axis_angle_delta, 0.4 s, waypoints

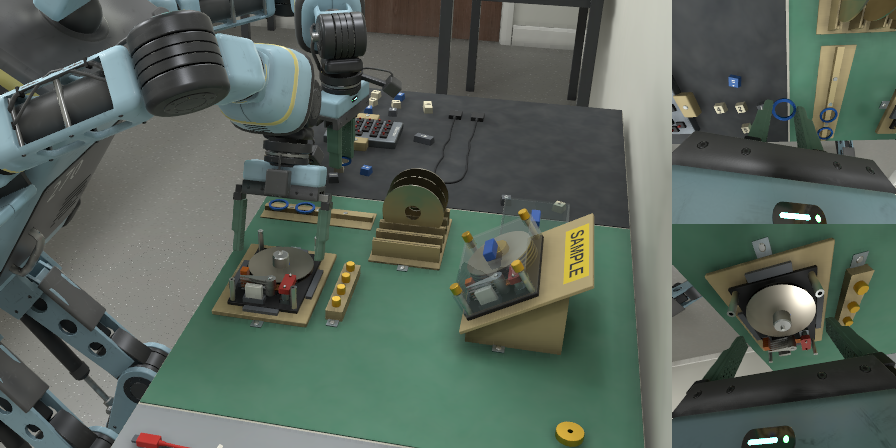R 428 -35 55, 0 -42 -91, 100 1 0, 110. L 457 236 73, 0 0 -100, -26 -97 -1, 31. Base. Camera 774 -1112 765, -20 84 -51, 97 23 0

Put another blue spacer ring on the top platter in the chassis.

right position: 0.1 -7.4 2.7; rotation: 0.00 0.50 -0.87 0.1
left position: -0.4 -4.2 0.3; rotation: -0.99 -0.15 0.06 0.2; gripper: 2.2
base: 0.0 0.0 0.0
